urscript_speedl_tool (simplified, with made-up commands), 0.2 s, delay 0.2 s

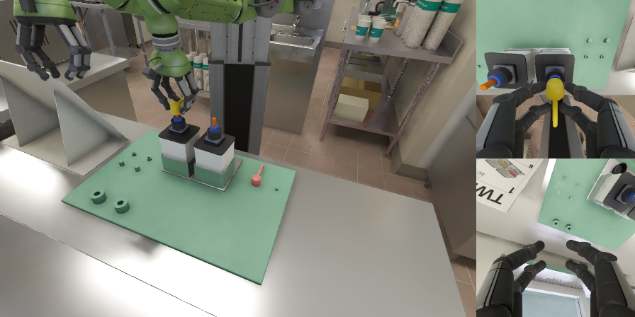R -363 199 502, 2 96 -27, 100 -1 4, 33, tips 18 -24 147, 18 25 147, -18 24 146, -18 -24 147. L -149 309 588, 3 99 10, -92 -1 39, 29, tips 19 22 146, 18 -23 145, -18 -14 143, -18 14 144. Base. Camera 1353, 3 64 77, 100 -4 0

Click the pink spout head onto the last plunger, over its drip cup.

right: speedl(in_tool([0.002, 0.001, -0.002, 0.00, 0.00, 0.00]), a=5)
right: rq_move(188)
right: set_thumb([0.000, 0.000, 0.000])
right: set_index([0.000, 0.000, 0.000])
right: set_middle([0.000, 0.000, 0.000])
right: set_ring([0.000, 0.000, 0.000])
left: speedl(in_tool([-0.002, 0.000, -0.001, 0.00, 0.00, 0.00]), a=5)
left: rq_move(178)
left: set_thumb([0.000, 0.000, 0.000])
left: set_index([0.000, 0.012, 0.001])
left: set_middle([0.000, -0.006, -0.002])
left: set_ring([0.000, 0.006, -0.002])
set_base([0.000, 0.000, 0.00])
